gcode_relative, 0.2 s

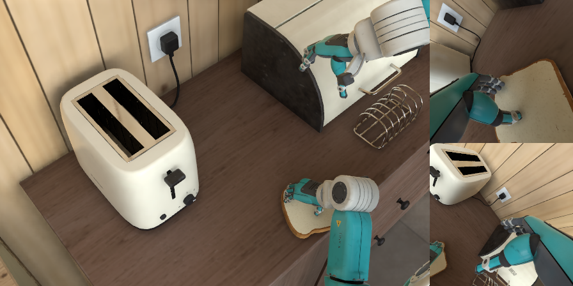R 356 30 1183, 0 0 -100, 100 0 0, 63, tips 10 -8 81, 14 69 82, 3 70 83, -8 70 80, -19 69 68. L 314 47 884, 0 0 -100, -100 -6 -1, 44, tips 10 -4 82, 14 -58 83, 3 -58 83, -8 -59 80, -18 -59 72. Camera 86 476 1688, 45 -39 -80, -66 -76 0

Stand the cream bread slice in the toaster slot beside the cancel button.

T1 G91 G1 X-0.1 Y-0.7 Z0.0
T2 G91 G1 X-3.8 Y10.8 Z-3.4 A0.0 B0.0 C-5.0 S44.0
